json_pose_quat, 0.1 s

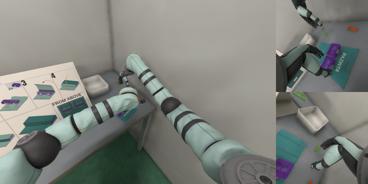R 684 -207 106, -16 -4 -99, 94 29 -16, 61, tips 13 3 105, 18 76 105, 4 76 105. L 547 -146 56, 2 1 -100, -99 -10 -2, 52, tips 13 -7 105, 17 -71 105, 3 -72 105. Base. Head -25 31. Camera 187 -40 521, 65 -36 -67, -41 -91 9
{"right": {"position": [0.684, -0.207, 0.106], "rotation": [0.052, -0.591, -0.802, 0.060], "gripper": 0.061, "thumb": [0.013, 0.003, 0.105], "index": [0.018, 0.076, 0.105], "middle": [0.004, 0.076, 0.105]}, "left": {"position": [0.547, -0.146, 0.056], "rotation": [0.008, -0.742, 0.670, -0.004], "gripper": 0.052, "thumb": [0.013, -0.007, 0.105], "index": [0.017, -0.071, 0.105], "middle": [0.003, -0.072, 0.105]}, "base": [0.000, 0.000, 0.000], "head": [-0.437, 0.539]}

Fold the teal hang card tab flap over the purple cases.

{"right": {"thumb": [0.013, 0.002, 0.105]}, "left": {"position": [0.544, -0.149, 0.055], "rotation": [0.058, -0.675, 0.734, 0.039]}, "head": [-0.435, 0.540]}
